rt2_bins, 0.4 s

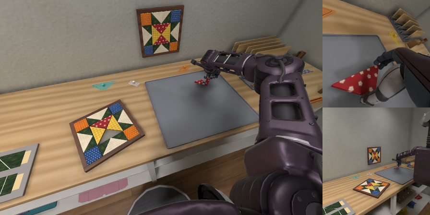R 595 -446 42, 0 0 -100, 51 -86 0, 65, tips 12 0 105, 21 79 106, 5 77 105, -8 34 53, -18 33 47. Base. Head -17 52. Camera 124 -25 516, 59 -18 -78, -29 -96 0

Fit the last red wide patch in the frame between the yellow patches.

0 116 168 152 129 128 188 97 128 128 128 128 128 128 128 128 128 128 128 128 128 128 128 128 128 128 128 128
